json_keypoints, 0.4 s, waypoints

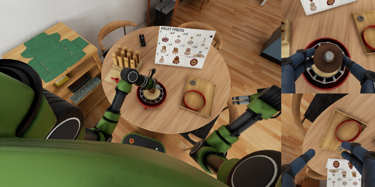R 491 -440 1000, 30 12 -95, -38 93 0, 55, tips 0 -36 145, 12 36 147, -12 35 147. L 489 54 941, 54 -19 -82, -33 -94 0, 50, tips 0 34 145, 12 -34 146, -12 -34 147. Base. Camera 91 17 1619, 41 12 -90, 29 -96 0
{"right": {"points": [455.5, -454.6, 1113.1, 505.5, -474.3, 999.5, 477.3, -405.1, 999.7], "thumb": [0.0, -36.2, 145.1], "index": [11.5, 35.8, 146.9], "middle": [-11.5, 35.4, 146.8]}, "left": {"points": [424.1, 76.9, 1039.0, 477.7, 20.5, 941.1, 501.3, 86.9, 941.1], "thumb": [0.0, 33.6, 144.9], "index": [11.5, -33.5, 146.3], "middle": [-11.5, -34.4, 146.5]}, "base": [0.0, 0.0, 0.000]}

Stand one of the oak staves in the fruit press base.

{"right": {"points": [455.4, -454.6, 1113.3, 505.5, -474.4, 999.7, 477.3, -405.1, 999.8], "thumb": [0.0, -36.9, 145.1], "index": [11.5, 35.7, 147.0], "middle": [-11.5, 35.3, 146.9]}, "left": {"points": [399.2, 87.1, 1073.1, 453.7, 27.2, 975.4, 478.6, 105.9, 975.8], "thumb": [0.0, 39.8, 144.9], "index": [11.5, -39.5, 146.3], "middle": [-11.5, -39.4, 146.5]}, "base": [-0.2, -0.1, 0.000]}
